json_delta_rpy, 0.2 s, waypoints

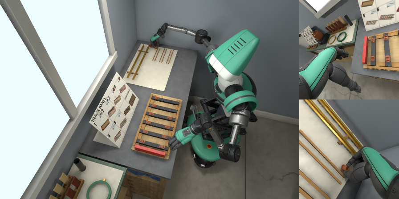R 484 -694 831, -12 1 -99, 98 -17 -12, 4, tips 15 31 124, 16 57 126, 6 44 73, -10 40 66, -21 39 59. L 515 386 1026, 1 -1 -100, -99 -17 -1, 96, tips 15 12 123, 21 -106 124, 4 -106 125, -13 -107 122, -28 -104 102. Base. Camera 743 841 2046, -8 -60 -80, -99 13 0

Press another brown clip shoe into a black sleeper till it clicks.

{"right": {"position": {"x": -0.9, "y": 0.0, "z": 9.5}, "grip": 0.00, "thumb": {"thumb_x": 1.0, "thumb_y": 12.5, "thumb_z": -3.5}, "index": {"index_x": 1.9, "index_y": -10.3, "index_z": -3.4}, "middle": {"middle_x": 0.0, "middle_y": -0.1, "middle_z": -2.5}, "ring": {"ring_x": 0.0, "ring_y": 0.0, "ring_z": -2.5}, "little": {"little_x": 0.0, "little_y": 0.0, "little_z": -2.9}}, "left": {"position": {"x": -0.1, "y": 0.2, "z": 0.2}}, "base": {"forward": -0.1, "left": -0.2, "turn_left": 0.0}}
